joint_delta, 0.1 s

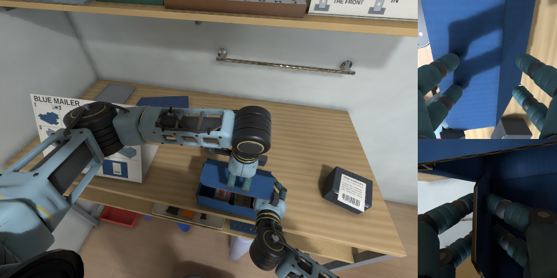R joints 8 33 -65 117 -48 -73 1, 453 -104 947, 94 -7 -34, 12 99 11, 0, tips 19 -13 130, 19 2 128, -19 9 130, -19 -5 130. L joints 75 19 -82 110 66 -97 -93, 412 -2 1042, 21 0 -98, 98 -1 21, 53, tips 19 35 131, 19 -34 131, -19 -35 131, -19 35 131. Torso joints 798. Base. Camera 128 18 1496, 64 16 -75, 24 -97 0

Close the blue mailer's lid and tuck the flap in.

R501499500498503500497500t500504499i500489493m500495498r500514492 L500500500498499501498501t500501500i500500500m500500500r500500500 B500500500
